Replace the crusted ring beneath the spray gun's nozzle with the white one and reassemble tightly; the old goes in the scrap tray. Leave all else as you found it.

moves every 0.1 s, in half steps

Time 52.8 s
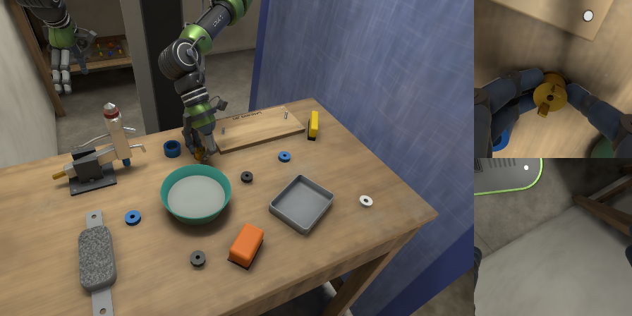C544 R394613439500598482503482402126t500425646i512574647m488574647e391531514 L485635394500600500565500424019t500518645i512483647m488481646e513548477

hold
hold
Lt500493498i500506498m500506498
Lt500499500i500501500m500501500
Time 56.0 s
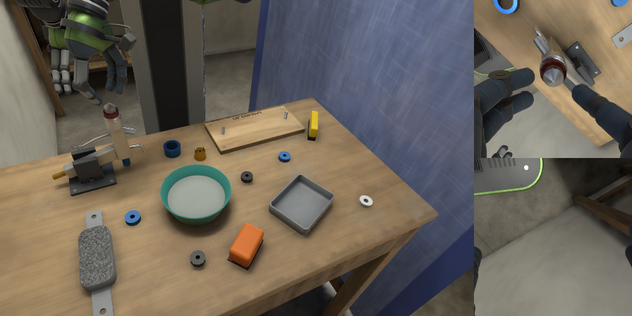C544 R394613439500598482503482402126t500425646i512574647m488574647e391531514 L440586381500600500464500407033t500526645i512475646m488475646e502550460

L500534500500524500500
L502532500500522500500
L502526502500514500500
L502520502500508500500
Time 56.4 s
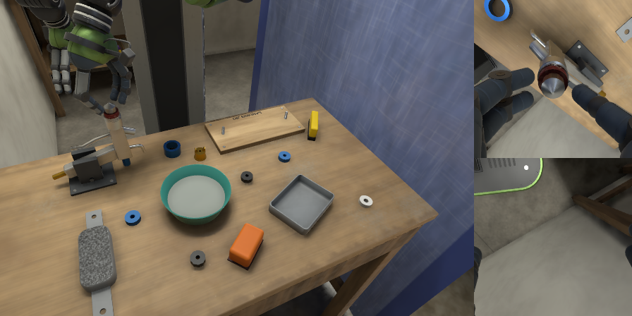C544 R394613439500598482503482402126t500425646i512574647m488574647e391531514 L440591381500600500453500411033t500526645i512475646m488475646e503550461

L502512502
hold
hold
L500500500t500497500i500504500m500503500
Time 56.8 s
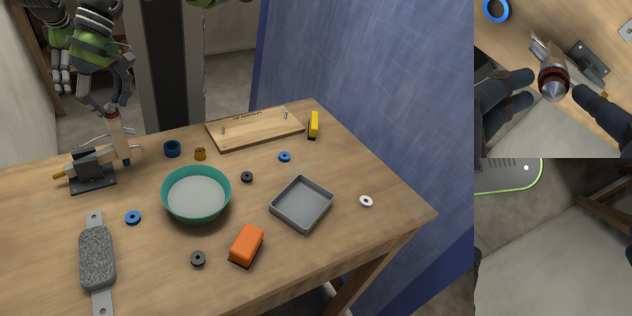C544 R394613439500598482503482402126t500425646i512574647m488574647e391531514 L441592381500600500452500412033t500526645i512475646m488475646e504550461

Lt500490500i500510500m500510500
Lt500493499i500506499m500505499
Lt500499500i500502500m500501500
Li500504500m500504500
Lm500503501
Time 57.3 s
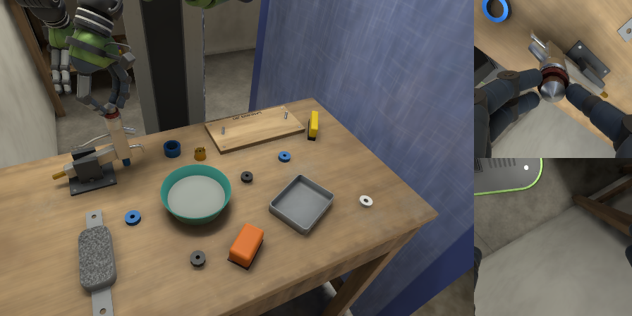C544 R394613439500598482503482402126t500425646i512574647m488574647e391531514 L440592381500600500452500412021t500520645i512482646m488481646e504550461

Lm500504500
Lt500492498i500505498m500505498
Lt500480492i500514494m500513494
Lt500500501i500499501m500500501
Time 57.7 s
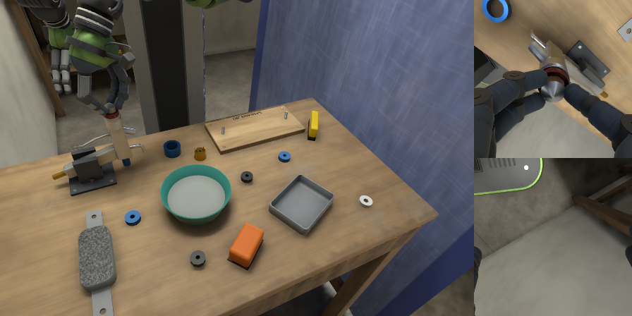C544 R394613439500598482503482402126t500425646i512574647m488574647e391531514 L440592381500600500452500412013t500517644i512487645m488487645e504550461

Lt500494498i500505498m500504499
Lt500486494i500512495m500511496
Lt500480490i500517492m500516493
Lt500484493i500513495m500512495
Lt500484493i500513495m500512495
Lt500485495i500512496m500511496
Lt500489496i500509497m500508497
hold
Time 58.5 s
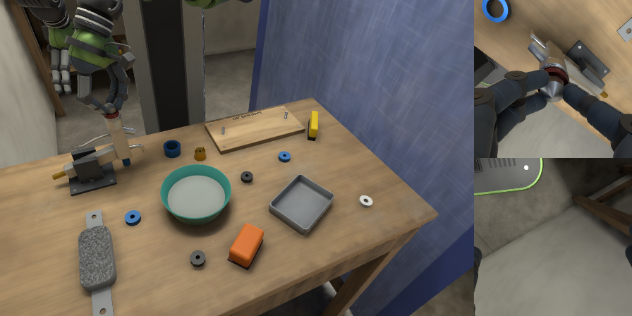C544 R394613439500598482503482402126t500425646i512574647m488574647e391531514 L440592381500600500452500412011t500517644i512488646m488488645e504550461

Lt500490496
Li500508497m500507497
Lm500507498
Lt500490497
L502500502500494500500
L502500502500456500500
L502500502500414500500
L500500502500384500500t500490496i500507497
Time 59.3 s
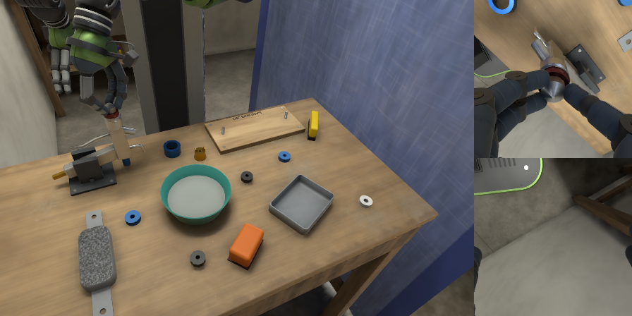C544 R394613439500598482503482402126t500425646i512574647m488574647e391531514 L440592381500600501472501404012t500518645i512489646m488488646e503550460

L500500502498372500500
L500500502498368500500t500488495i500508497m500507497
L500500500498366498500m500508497
L500500500500366498500t500487495
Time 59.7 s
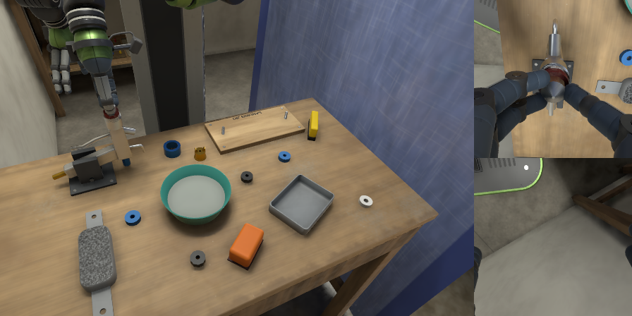C544 R394613439500598482503482402126t500425646i512574647m488574647e391531514 L440592381499600500538501408012t500517644i512489646m488488645e495549454

L500500500500374498500i500509497m500509497
L502498500500412498500t500487495m500509496
L502500500500454498500
hold
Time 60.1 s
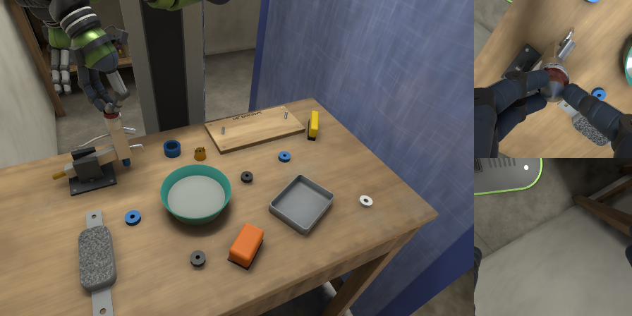C544 R394613439500598482503482402126t500425646i512574647m488574647e391531514 L440592381500600500587500451012t500517644i512488646m488488646e488547447

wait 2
Lt500493498i500506498m500506498
Lt500498499i500502499m500502499
L500500502t500501500i500499500m500499500
L500500502500506500500t500502500i500498500m500498500
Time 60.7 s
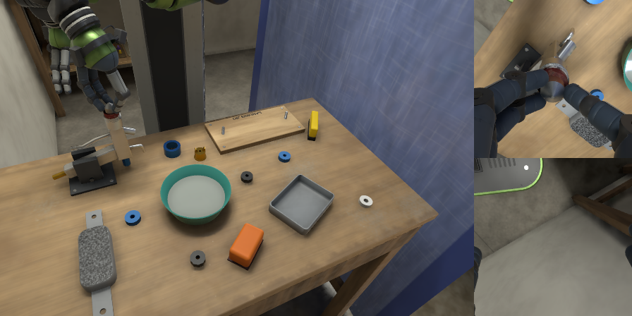C544 R394613439501598482503482402126t500425646i512574647m488574647e391531514 L440592381500600500589500454014t500518644i512487646m488487646e488547447

L502500502500544500500t500503500i500497500m500497500
L502500502500586502500t500504500i500496500m500496500
L502500502500616502500i500496500
L502498502500628502500t500501500i500494500m500495500
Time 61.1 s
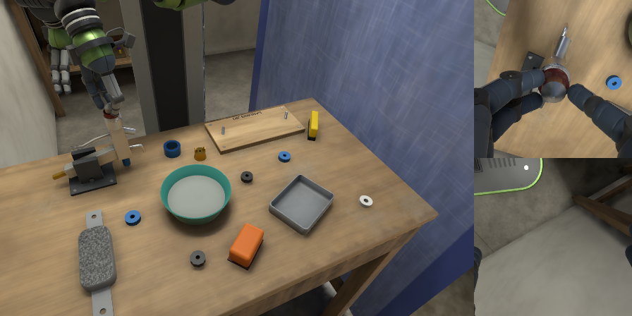C544 R394613439501598482503482402126t500425646i512574647m488574647e391531514 L440592381500600501570501429021t500522644i512484646m488484646e493548452

L502498500498630500500t500500501m500495501
L502498500498632500500t500498501i500504501m500502501
L502498500498632502500t500497501i500504501m500503501
L502498498498624502500t500496500i500504500m500504500
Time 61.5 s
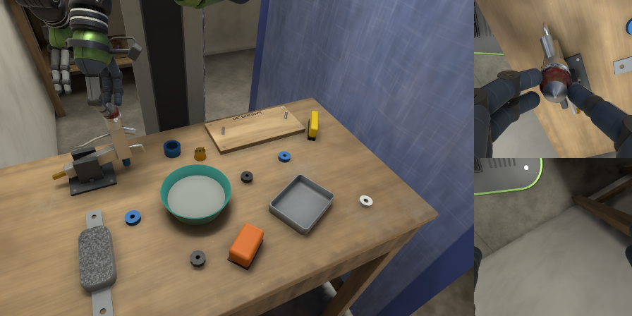C544 R394613439500598482503482402126t500425646i512574647m488574647e391531514 L440592381501600502499502400023t500522645i512482647m488481647e501549459

L502498498498586502500t500498499m500501499
L502498498498546502500t500492497i500506498m500505498
Lt500486494i500511496m500510496
L500500502500496502500t500481492i500514494m500514495
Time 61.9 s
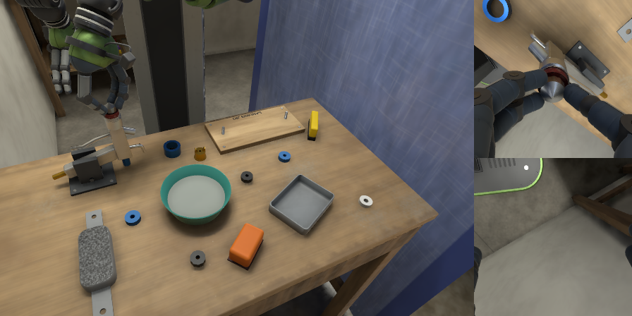C544 R394613439500598482503482402126t500425646i512574647m488574647e391531514 L440592381500600500452500412013t500517644i512487646m488486645e504550461

L502500502500454500500
L502500504500412500500t500482492i500513494m500512495
L502498504500384500500i500512495
L500498502498372500500
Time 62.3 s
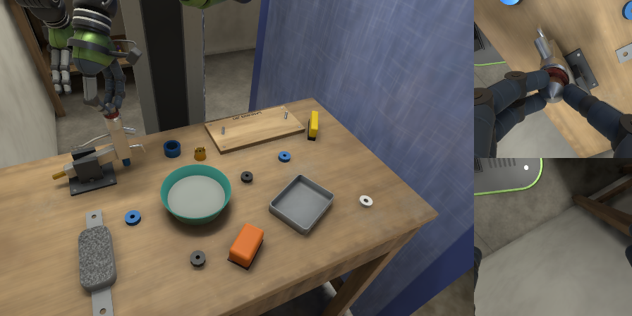C544 R394613439500598482503482402126t500425646i512574647m488574647e391531514 L440592381500600501490501400011t500516644i512489645m488488645e502549459

L500498502498368498500
L500498502498366498500
L500498502498366498500
L500498502500372498500t500487495i500509497m500509497
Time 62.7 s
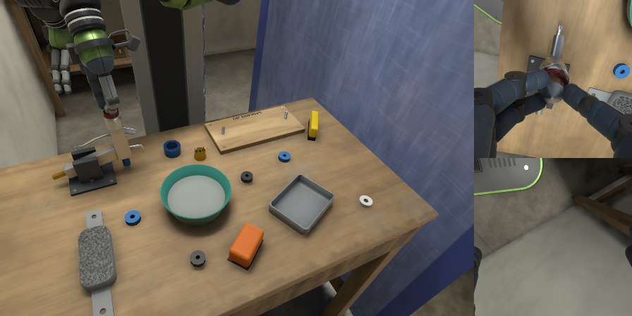C544 R394613439500598482503482402126t500425646i512574647m488574647e391531514 L441592381499600500563501423011t500516644i512488645m488487645e493548452

L500498502500408498500t500495498i500503499m500503499
L500498502500458498500t500501500i500499500m500499500
L500498502500526498500t500502500i500498500m500498500
L500500502500580500500t500503500i500497500m500497500
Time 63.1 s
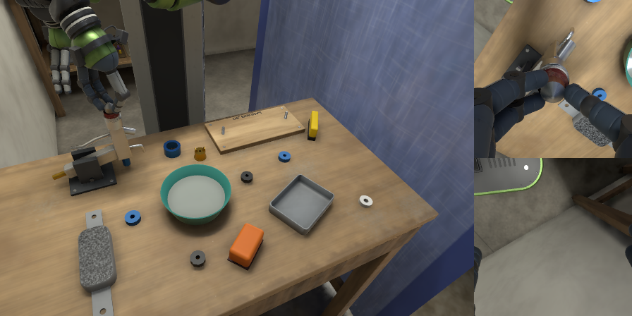C544 R394613439501598482503482402126t500425646i512574647m488574647e391531514 L440592381500600500585500447015t500519644i512487645m488486645e489547448

L502500502500616500500i500497500m500497500
L502498502498628500500
L504498500498630502500t500501500
L502498500498630502500t500503501i500501501m500501501
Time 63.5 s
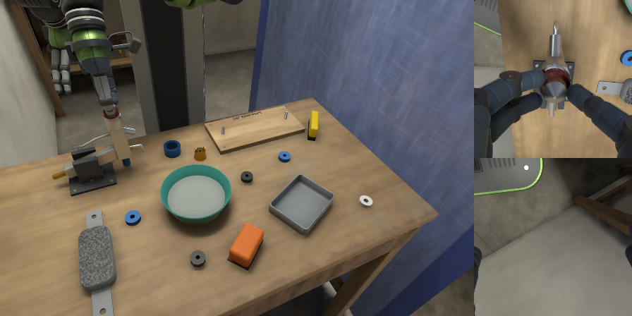C544 R394613439501598482503482402126t500425646i512574647m488574647e391531514 L440592381500600501528501404020t500521644i512484645m488483645e497549456

L502498500498632502500
L502498498498624502500m500502501
L502498498496586502500t500498500m500499500
L500498498496544502500t500491497i500505498m500505498
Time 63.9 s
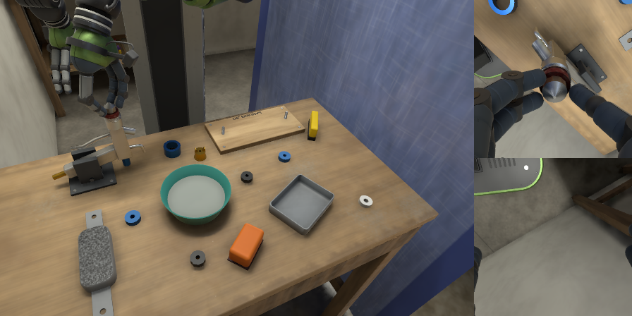C544 R394613439500598482503482402126t500425646i512574647m488574647e391531514 L440592381500600501459501409021t500523645i512485646m488484646e503550461

Lt500496500i500501500m500501500
L500500500500504500500t500498501i500499501m500501501
Lt500498500i500503499m500501500
Lt500490496i500510496m500508497
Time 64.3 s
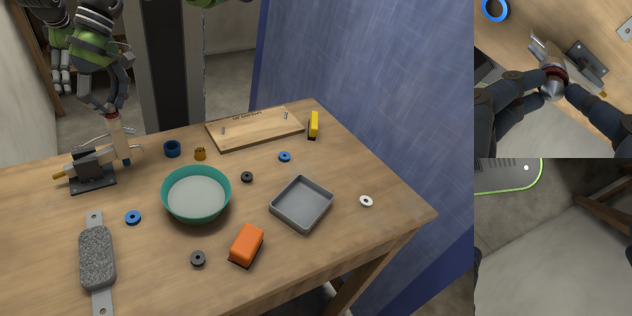C544 R394613439500598482503482402126t500425646i512574647m488574647e391531514 L440592381500600500452500412016t500519645i512485647m488486646e504550461

L502500500500492500500t500483492i500516493m500513494
L502500502502456500500
L502500502502414500500t500483493i500515494m500513495
L502498502500384500500
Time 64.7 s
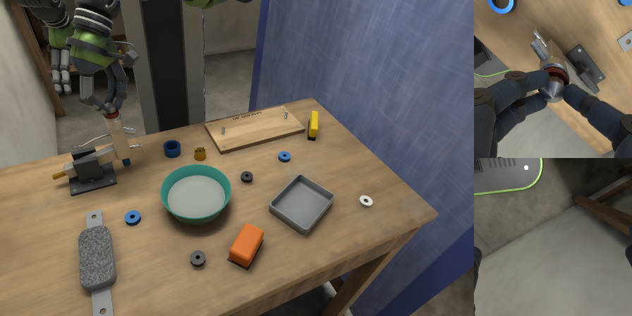C544 R394613439500598482503482402126t500425646i512574647m488574647e391531514 L440592381500600501473501404011t500517644i512489645m488488645e503550460

L502498502498372500500m500512496
L502498502498368498500
L500498502498368498500
L500498502500368498500
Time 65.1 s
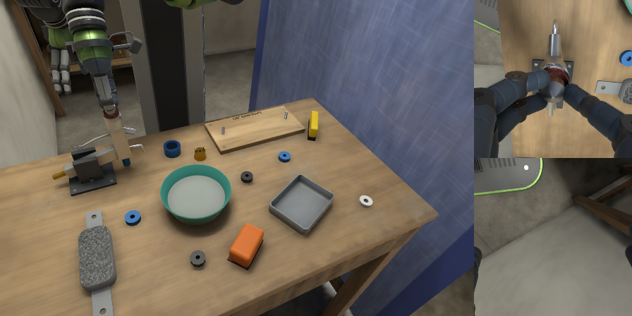C544 R394613439500598482503482402126t500425646i512574647m488574647e391531514 L440592381499600501548501412011t500517644i512489645m488489645e495549454

L502498502500376498500t500487495i500510496m500509497
L502498500500412498500t500496499i500504499m500503499
L502498502500460498500t500501500i500499500m500499500
L502500502500528500500t500502500i500498500m500498500
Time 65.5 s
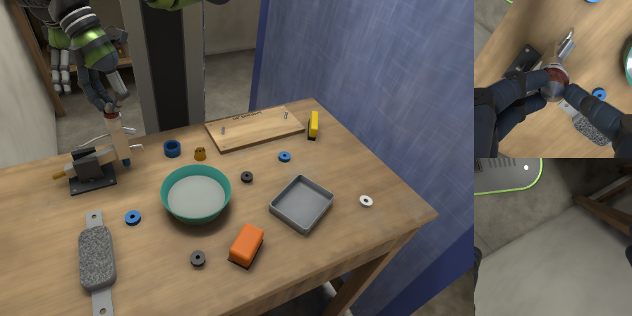C544 R394613439501598482503482402126t500425646i512574647m488574647e391531514 L440592381500600500588500452014t500518644i512487646m488487646e488547447

L502500502500582500500t500503500i500497500m500497500
L502500502500616500500t500503500i500497500m500497500
L502498500498628500500m500497500
L502498500498632502500i500498500m500497500
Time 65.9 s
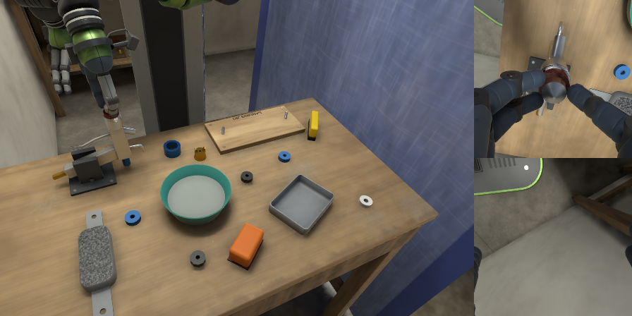C544 R394613439501598482503482402126t500425646i512574647m488574647e391531514 L440592381500600501547501412020t500522644i512484646m488484646e495549454

L502498500498632502500t500498501i500501501m500501501
L502498500498632502500
L502498500498624502500t500497501
L502498498498586502500t500499500i500501500m500501500
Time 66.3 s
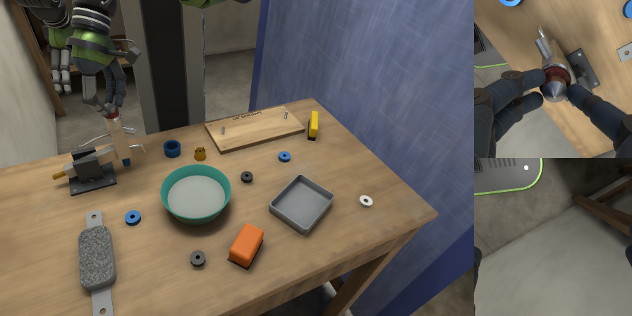C544 R394613439500598482503482402126t500425646i512574647m488574647e391531514 L440592381500600501479501402019t500521645i512485647m488484647e503550460

L500498498498546502500t500493498i500506498m500505498
Lt500486494i500511495m500510495
L500500502500496500500t500482492i500515494m500514494
L502500502500454500500t500484493i500513495m500513495
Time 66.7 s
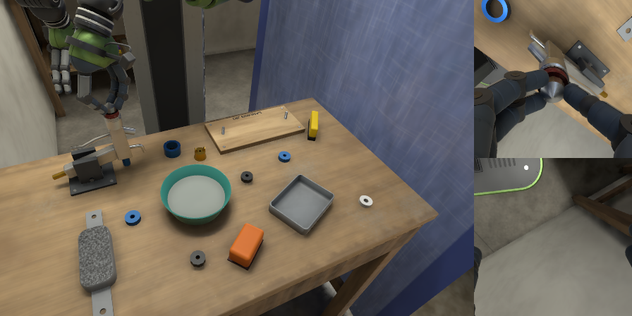C544 R394613439500598482503482402126t500425646i512574647m488574647e391531514 L440592381500600500452500412012t500517644i512488646m488487645e504550461

L502498502500412500500t500484493i500513495
L502498502500384500500
L500498502500372500500
L500498502498368500500
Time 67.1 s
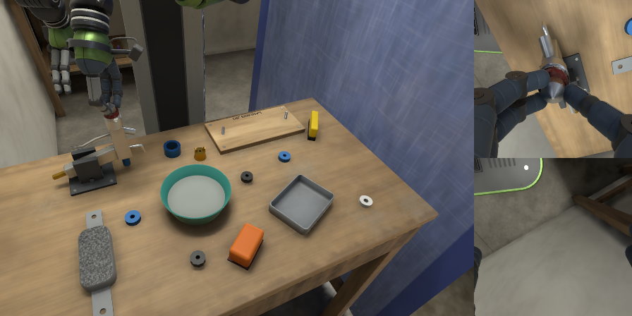C544 R394613439500598482503482402126t500425646i512574647m488574647e391531514 L440592381499600501510501400011t500517644i512489645m488488645e500549458

L500498502498366498500
L500498502498366498500
L500498502500374498500t500488496i500509497m500509497
L500498500500412498500t500496499i500503499m500503499
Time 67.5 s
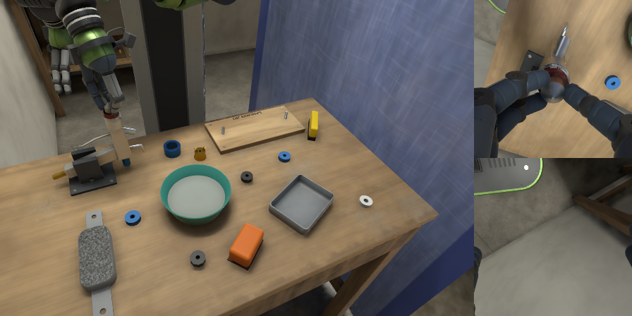C544 R394613439500598482503482402126t500425646i512574647m488574647e391531514 L440592381499600500571501430011t500517644i512489645m488488645e491548450

L502498500500460498500t500501500i500499500m500499500
L502498500500528498500t500502500i500498500m500498500
L502500502500582500500t500503500i500497500m500497500
L502500502500616500500t500503500i500497500m500497500
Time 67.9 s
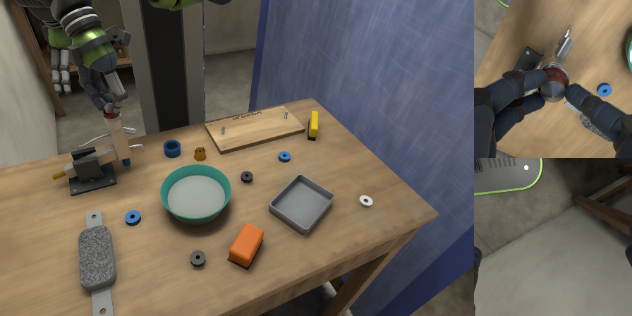C544 R394613439501598482503482402126t500425646i512574647m488574647e391531514 L440592381500600500576500435017t500520644i512486646m488486646e490548450

L502500502500628500500t500503500m500497500
L502498500500630500500i500497500m500496500
L502498500498630500500t500498501i500502501m500502501
L502498500498630502500
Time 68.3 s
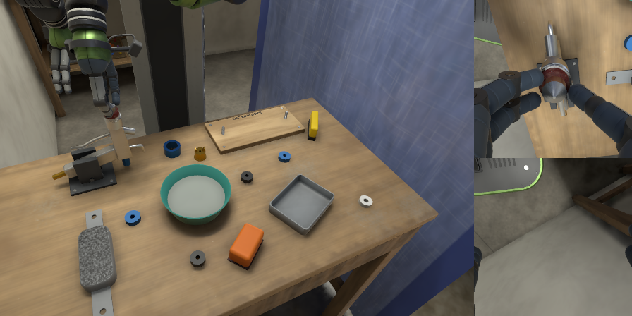C544 R394613439500598482503482402126t500425646i512574647m488574647e391531514 L440592381501600501509501400022t500522645i512483646m488483646e499549457

L502498500498624502500t500497501
L502498498498588502500t500501500i500501500m500500501
Lt500495498i500504498m500503499
Lt500488496i500509497m500509497
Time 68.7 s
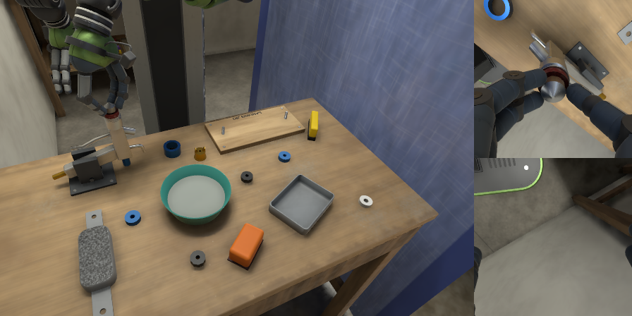C544 R394613439500598482503482402126t500425646i512574647m488574647e391531514 L440592381500600500454500411017t500520645i512486647m488485647e503550461

Lt500483493i500514494m500513494
Lt500483493i500514494m500513494
L500498502500492500500t500486494i500512495m500511495
L502498502500456500500t500487495i500511496m500510496
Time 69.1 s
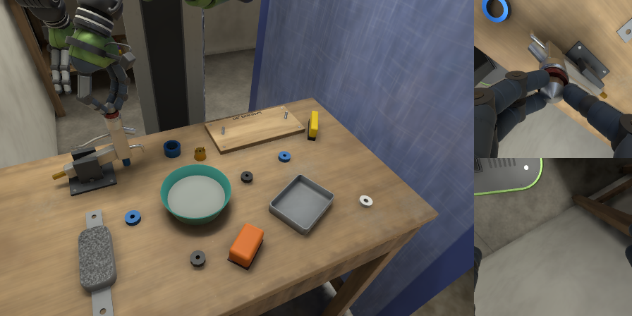C544 R394613439500598482503482402126t500425646i512574647m488574647e391531514 L440592381500600500453500412012t500517644i512488646m488488646e504550461

L502498502500414500500
L502498502500384500500
L500498502500372500500
L500498502498368500500
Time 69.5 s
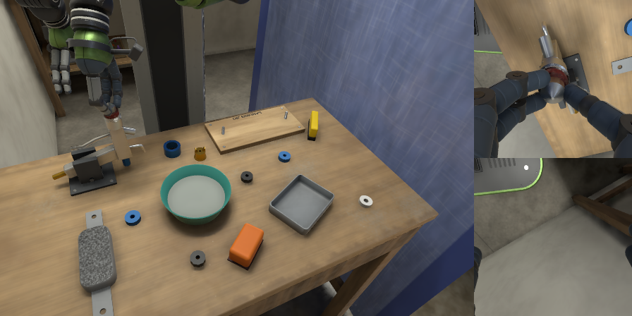C544 R394613439500598482503482402126t500425646i512574647m488574647e391531514 L441592381500600501510501401012t500517644i512489646m488488646e500549458

L500498502498368500500t500487495i500509496
L500498502498368498500t500488496m500509497
L500498502500374498500t500491497i500507498m500507498
L500498500500410498500t500497499i500502499m500502499
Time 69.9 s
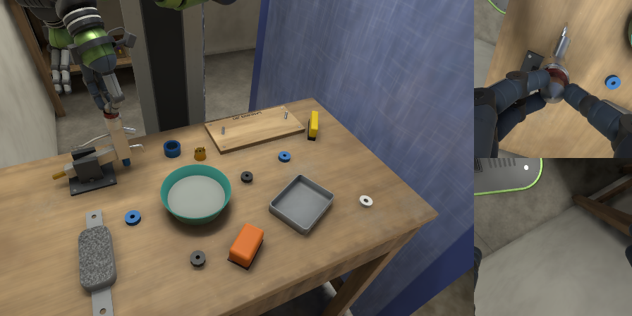C544 R394613439500598482503482402126t500425646i512574647m488574647e391531514 L441592381499600500571501430012t500517644i512489646m488487646e491548450

L500498500500460498500t500501500i500499500m500499500
L500498500500528498500t500502500i500498500m500498500
L502500502500582500500t500503500i500497500m500497500
L502500502500616500500t500504500i500496500m500496500
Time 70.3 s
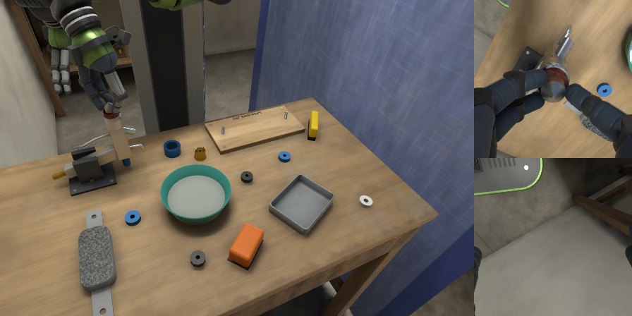C544 R394613439501598482503482402126t500425646i512574647m488574647e391531514 L440592381500600500576500435017t500520645i512486646m488485646e490548450

L502498502500628500500t500505500i500491500m500493500
L502498500500630500500t500503500i500493500
L502498500500630500500t500497501i500503500m500504500
L502500500498630502500t500491501i500504500m500504500
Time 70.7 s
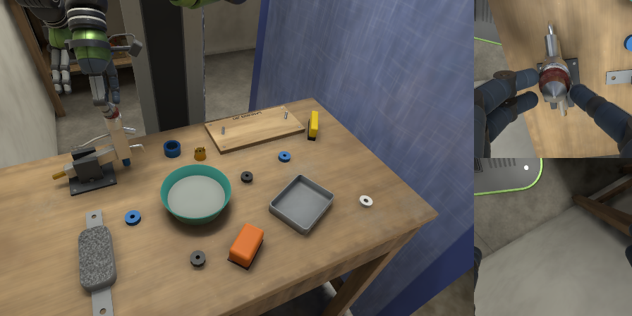C544 R394613439500598482503482402126t500425646i512574647m488574647e391531514 L440592381501600502509502400026t500523645i512480646m488480646e499549457

L502498500498624502500t500497500i500504500m500504500
L502498498498588502500i500500501m500499500
L502498500498546502500t500495498i500503499m500503499
Lt500487495i500509497m500509497
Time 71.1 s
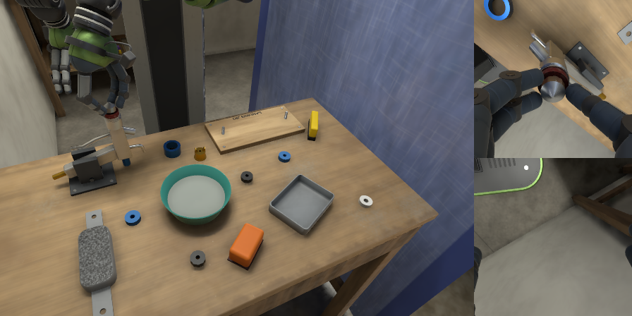C544 R394613439500598482503482402126t500425646i512574647m488574647e391531514 L440592381500600500454501411018t500519645i512484647m488484646e503550461

L502500502500496502500t500481492i500515494m500515495
L502500502500456500500t500481492i500513495m500513495
L502500502500414500500i500513495m500513495
L502500502500382500500
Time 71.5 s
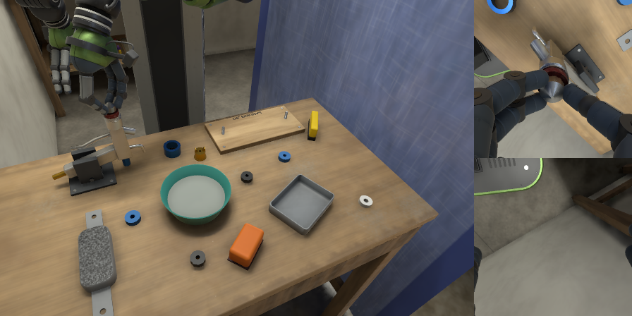C544 R394613439500598482503482402126t500425646i512574647m488574647e391531514 L440592381500600501472501404012t500517644i512488645m488488645e503550460

L502500502500370500500i500512495
L502500502498366498500
L500498502498366498500
L500498502498366498500
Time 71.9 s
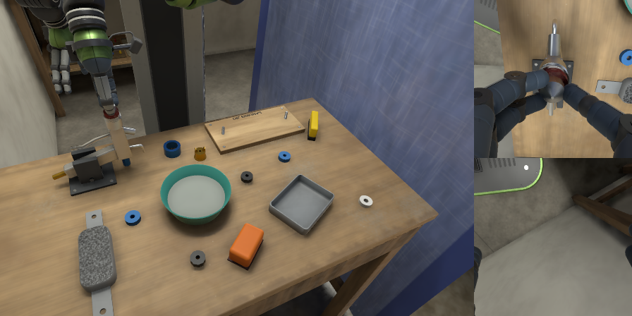C544 R394613439500598482503482402126t500425646i512574647m488574647e391531514 L440592381499600501547501412011t500517644i512488645m488488645e495549454

L500498502500374498500t500487495i500508497m500509497
L500498502500410498500t500495498i500503499m500503499
L500498502500458498500t500501500i500499500m500499500
L500498502500524498500t500502500i500498500m500498500
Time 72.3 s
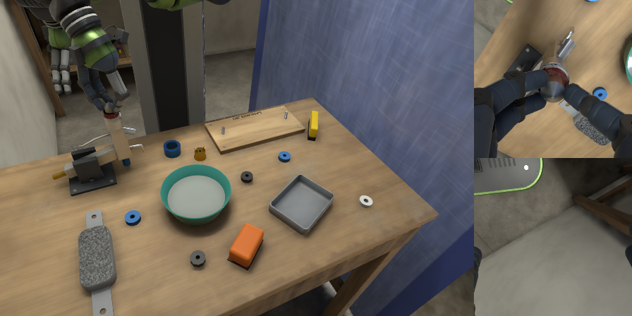C544 R394613439500598482503482402126t500425646i512574647m488574647e391531514 L440592381499600500587501451014t500518644i512487645m488487645e488547447

L502500502500580500500t500503500i500497500m500497500
L502500502500616500500t500503500i500497500m500496500
L502500502498628500500m500497500
L504498500498630500500i500498500
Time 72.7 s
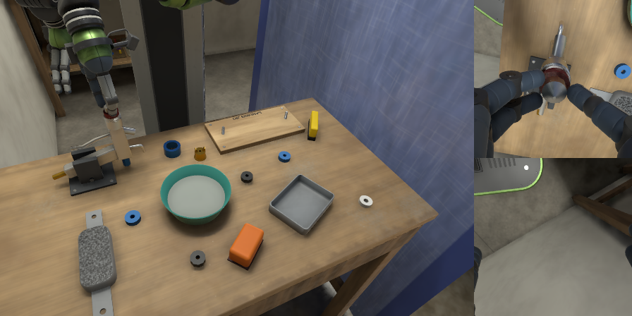C544 R394613439501598482503482402126t500425646i512574647m488574647e391531514 L440592381500600501546501411021t500522644i512484645m488483645e495549454

L504498500498630502500t500498501i500502501m500502501
L502498500498630502500
L502498498498624502500t500497501
L500498498498588502500t500499500i500500499m500500499
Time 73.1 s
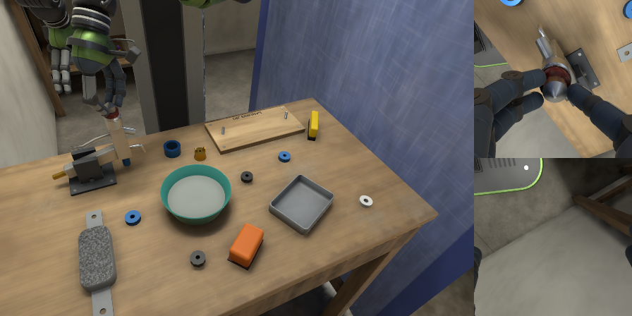C544 R394613439500598482503482402126t500425646i512574647m488574647e391531514 L440592381500600501471501404018t500521646i512485646m488485646e503550460

Lt500492497i500504498m500504498
Lt500484493i500512496m500512496
Lt500480491i500516494m500515494
Lm500514495
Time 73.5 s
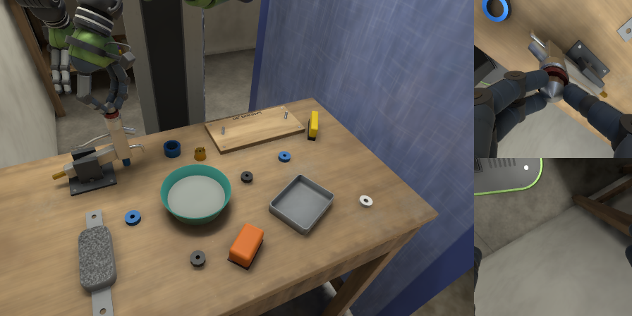C544 R394613439500598482503482402126t500425646i512574647m488574647e391531514 L440592381500600500453500412012t500517644i512488645m488488645e504550461

L502498502500494500500
L502498502500456500500
L502498502500414500500i500513495
L502498502500384500500t500483493m500512495
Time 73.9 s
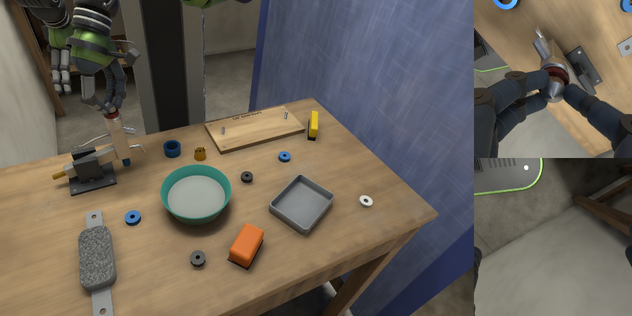C544 R394613439500598482503482402126t500425646i512574647m488574647e391531514 L440592381500600501481501402011t500517644i512488645m488488645e503550460

L502498502498372500500
L502498502498368498500
L500498502498368498500
L500498502498368498500t500484493i500511495m500511495
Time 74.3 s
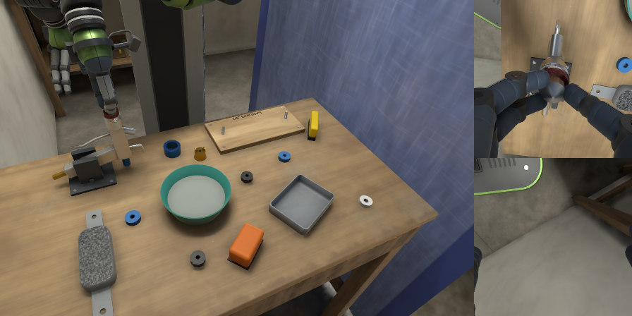C544 R394613439500598482503482402126t500425646i512574647m488574647e391531514 L440592381499600501548501412011t500517644i512489645m488488645e495549454

L500498502498374498500t500488496i500509497m500508497
L502498500500412498500t500496499i500503499m500503499
L502498500500460498500t500501500i500499500m500499500
L502500502500528500500t500502500i500498500m500498500
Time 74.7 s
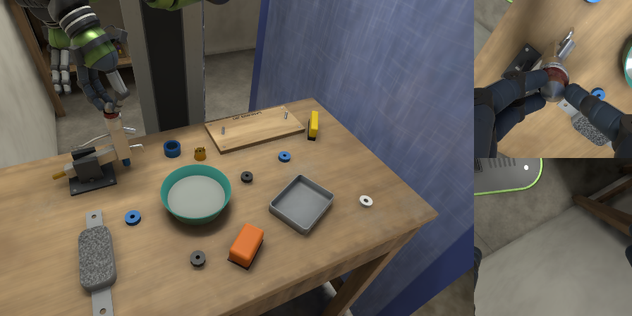C544 R394613439501598482503482402126t500425646i512574647m488574647e391531514 L440592381500600500587500452014t500518645i512487646m488487646e488547447

L502500502500582500500t500503500i500497500m500497500
L502500502500616500500t500503500i500497500m500497500
L502498500500628500500m500497500
L502498500500632502500i500495500m500495500
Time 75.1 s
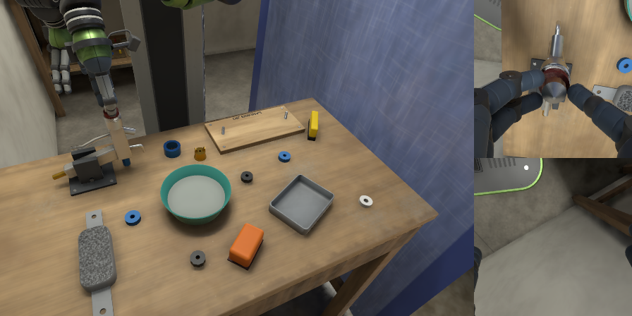C544 R394613439501598482503482402126t500425646i512574647m488574647e391531514 L440592381500600501547501412021t500522645i512484646m488484645e495549454

L502498500498632502500t500497501i500502501m500502501
L502498500498632502500m500502501
L502498500498624502500t500496501m500503501
L502498498498588502500t500498499i500501499m500500499
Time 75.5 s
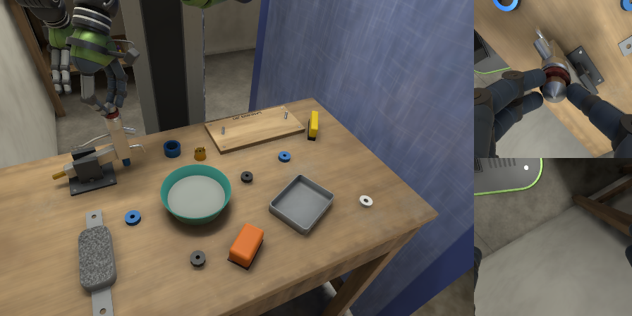C544 R394613439500598482503482402126t500425646i512574647m488574647e391531514 L440592381500600501463501407018t500520646i512485647m488484647e503550460

L500498498498546502500t500492497i500504498m500504498
Lt500487494i500509496m500509496
L500500502500496500500t500484493i500511495m500511496
L502500504500454500500i500511495
